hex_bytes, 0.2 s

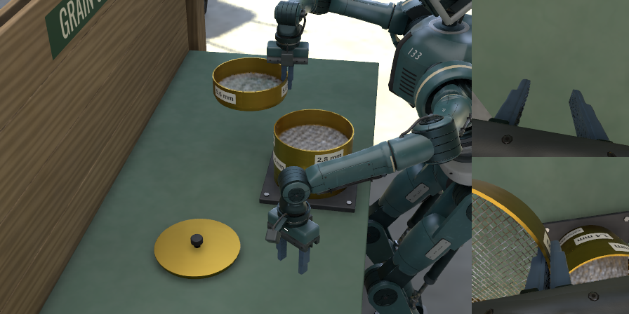R 119 944 1737, 0 100 -1, 99 0 -11, 3. L 98 1070 1158, 0 100 0, -68 0 73, 52. Base. Camera 1156, -1 56 83, 100 2 0

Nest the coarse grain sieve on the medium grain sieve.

65799C7988187FE6F8FF5800800800800800800875800800800
